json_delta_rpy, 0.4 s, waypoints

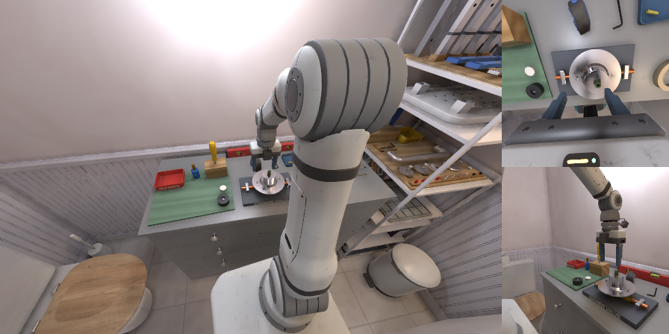R 470 -64 165, 0 0 -100, -12 -99 0, 72. Base. Camera 2 127 664, 68 -20 -70, -28 -96 0

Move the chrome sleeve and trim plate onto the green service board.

{"arm": {"position": {"x": 2.5, "y": -28.3, "z": -10.8}, "rotation": {"roll": -0.4, "pitch": 0.0, "yaw": 0.0}}, "base": {"forward": 0.1, "left": 0.0, "turn_left": 0.0}}
